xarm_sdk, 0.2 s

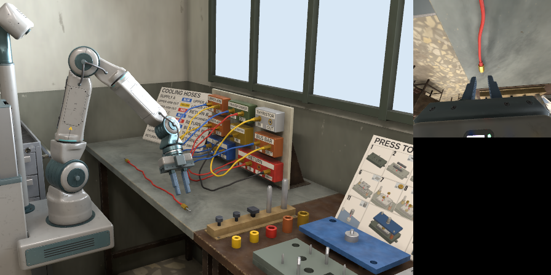R 383 -224 60, -2 -53 -85, 100 -2 -1, 26. Base. Camera -266 -1459 611, 50 83 -25, 86 -51 0
arm.set_servo_cartesian([382.6, -223.6, 60.4, -179.4, 31.8, 89.4])
arm.set_gripper_position(199)
base.move(0.0, 0.0, 0.0)

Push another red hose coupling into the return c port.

arm.set_servo_cartesian([381.9, -226.6, 50.3, -179.9, 32.1, 88.6])
base.move(0.2, 0.0, 0.0)
